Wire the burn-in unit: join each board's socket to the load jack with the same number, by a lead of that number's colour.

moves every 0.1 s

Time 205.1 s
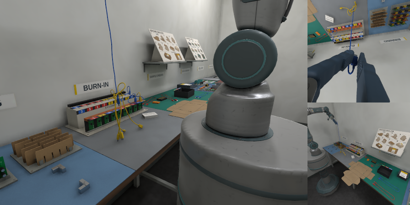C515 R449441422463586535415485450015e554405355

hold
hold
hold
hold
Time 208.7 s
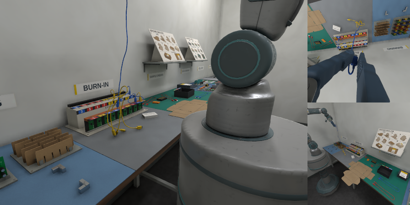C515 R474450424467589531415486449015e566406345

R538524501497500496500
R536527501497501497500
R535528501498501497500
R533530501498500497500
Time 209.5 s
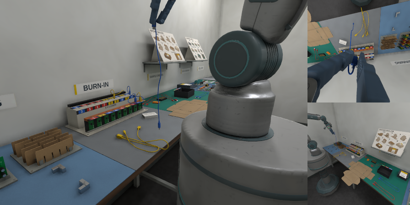C515 R500477425474593524414489451015e570408332

R525537501498500497500
R524538501
R523538500499500498500
R522537500498500497500
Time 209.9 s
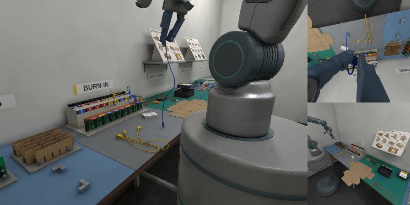C515 R510493426477595522414490451015e567408330

R520536500498501497500
R517531500498501498500
R514524499499500498500
R510516499499500498500
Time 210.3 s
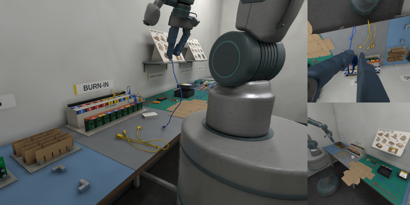C515 R516506426480596520413492451015e563407333

R506510499
hold
hold
hold
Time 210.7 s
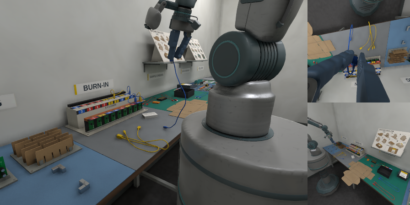C515 R517508426480596519413492452015e563407334

hold
hold
R500499500
hold
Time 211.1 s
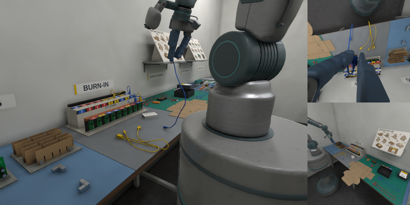C515 R517508426480596519413492452015e563407334

hold
hold
hold
hold
R496501499499499501500
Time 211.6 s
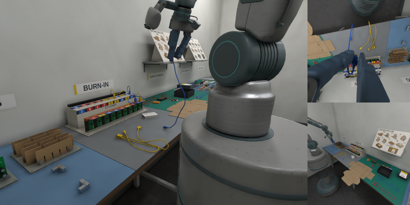C515 R517508426480596519413492451015e563407334

R491503499499496501500
R482508498499493501500
R473512497499490502500
R464517497498487503500
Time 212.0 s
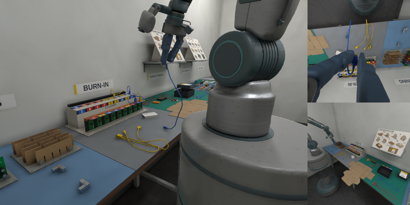C515 R508512426477596515419490442015e561406340

R458520499497485503500
R454524502497485503500
R454526506498486503500
R455528511499488503500
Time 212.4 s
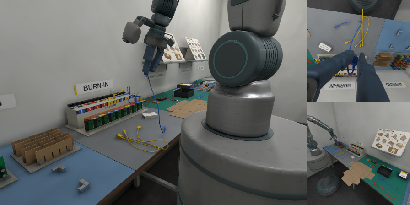C515 R488523427472596506433485427015e552405358

R457529516500490504500
R458531521500492504500
R459531524501493504500
R459531527503494503500
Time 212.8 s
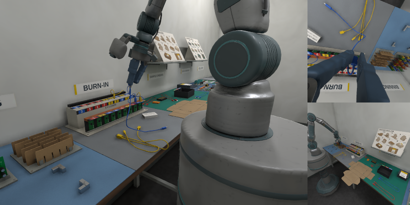C515 R470536437468595502443482420015e536409378

R459531530504494504500
R459531533505495504500
R459530535505496504500
R459529536506496504500
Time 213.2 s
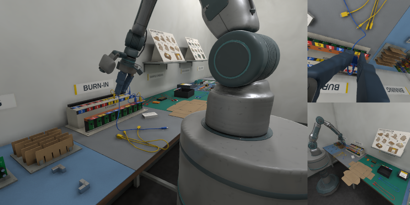C515 R453550451463593505450485415015e521419395

R460530535507496503500
R463529531506497503500
R467527527505497503500
R475523520
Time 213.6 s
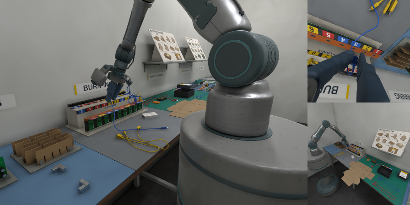C515 R437562463460591509455489411015e508433407

R482519513502499501500
R490514506
R496511502
R500509500
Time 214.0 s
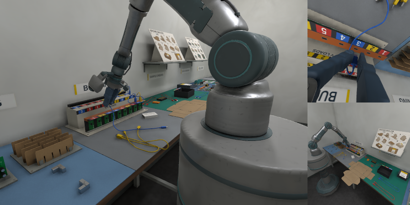C515 R433569466460591510455490411015e504439412

R501507499
R501504499
R501502499
hold
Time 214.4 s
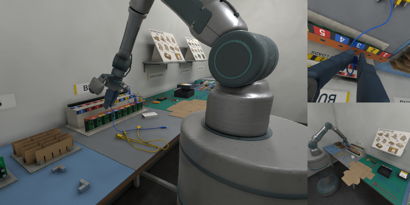C515 R434571466460591510455490411015e503441413

hold
hold
hold
R500499498
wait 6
R502499498
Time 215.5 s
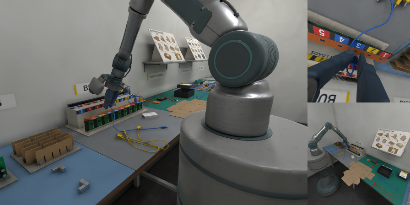C515 R434571466460591510455490411015e503441413

R503501497501499500500
R503502497
R503503497
R502504498
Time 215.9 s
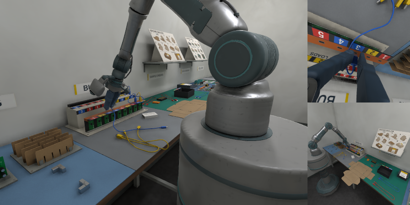C515 R435573465460591511456491411015e503441413

R501504498
R500503499
R499502500
R497502500
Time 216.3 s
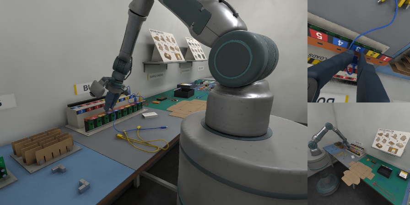C515 R434574465460591511456491411015e502442414

R498502499
R499501497
R501501498
R503501500
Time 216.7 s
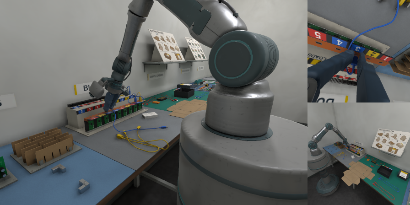C515 R434575465459591511456491411015e501443414

R503502500
R502502499
R501504498500501499500
R501506498
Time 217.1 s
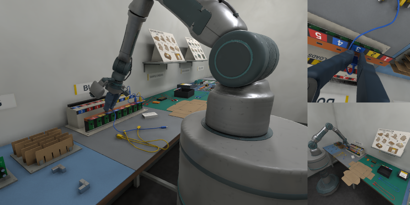C515 R434575465459591511455491411014e502443414

hold
hold
R501500499
R500494499
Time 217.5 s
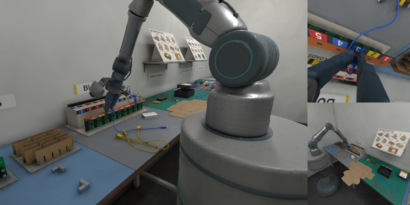C515 R434575466460591511455491411014e501443414

R500491499
R501490498
R502492498
R501494499
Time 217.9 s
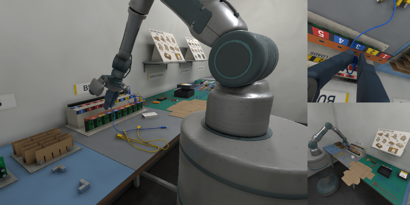C515 R434572465460591511455491411014e502441413

hold
hold
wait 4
R501500499
R501502499501500501500
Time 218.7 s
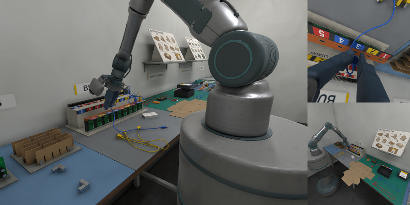C515 R434572465460591511455491411014e503441413

R501504499
R500505499
R500504499
hold
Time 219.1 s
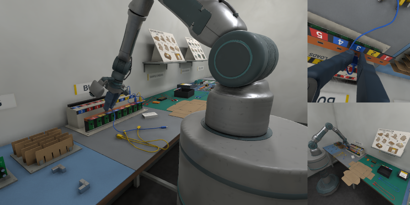C515 R434574466459591511455491411014e502442413

R501501499
R501502498
R500502498
R499501496
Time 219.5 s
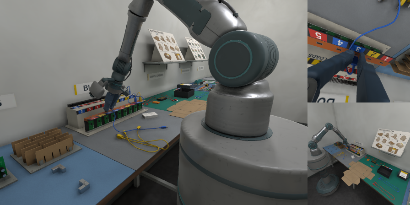C515 R434575465459591512455491411014e502443414

hold
R501501499
R503501502
R504501504
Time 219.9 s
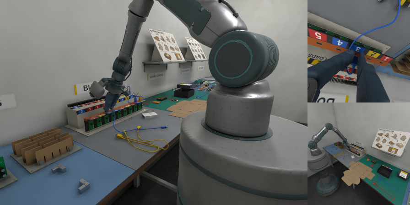C515 R434575466459590511456491411014e502443414

R502501501500500500500
R499500498
R497500497
R496500498
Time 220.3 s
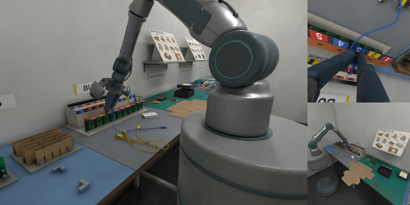C515 R434575466459591512455491411014e502443414

R498500498
R501500497
R503500496
hold
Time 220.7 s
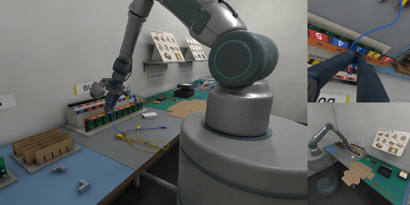C515 R434575466459590512455491411014e502443414

R501501497
R499503498
R499505498
hold
